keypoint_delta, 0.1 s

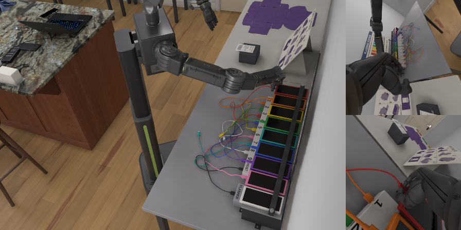R 411 1268 1382, 6 100 -3, 26 2 96, 0, tips 21 32 89, 15 50 92, 6 38 52, -8 37 47, -18 35 43. L 111 1054 1708, 35 94 1, -5 0 100, 15, tips 14 -20 91, 14 -59 92, 6 -37 62, -8 -34 56, -17 -33 50. Base. Camera 1370, -8 71 70, 99 11 0

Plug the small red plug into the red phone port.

R501500500499499495501500503t500499500i500501500m500500499r500500500l500501500 L501500499500500495500500504t500500500i500500500m500500500r500500499l500500499 B500500500
